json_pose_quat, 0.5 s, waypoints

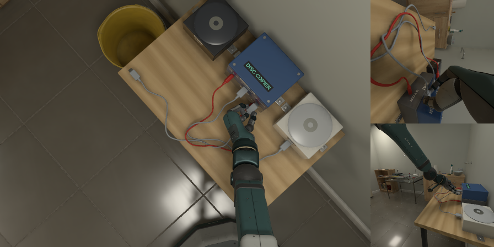R -138 -650 92, -66 -39 -65, 50 -86 1, 4, tips 16 33 124, 16 60 125, 6 45 63. Base. Camera 77 -536 1373, -3 -9 -100, -97 22 1
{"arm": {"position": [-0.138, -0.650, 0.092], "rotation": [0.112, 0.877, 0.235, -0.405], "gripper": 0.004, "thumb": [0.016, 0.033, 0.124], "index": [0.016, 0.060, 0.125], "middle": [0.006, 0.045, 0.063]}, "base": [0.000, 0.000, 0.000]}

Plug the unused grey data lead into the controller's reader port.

{"arm": {"position": [-0.143, -0.653, 0.093], "rotation": [0.110, 0.874, 0.235, -0.410], "gripper": 0.000, "thumb": [0.018, 0.055, 0.116], "index": [0.020, 0.037, 0.116], "middle": [0.006, 0.044, 0.063]}}
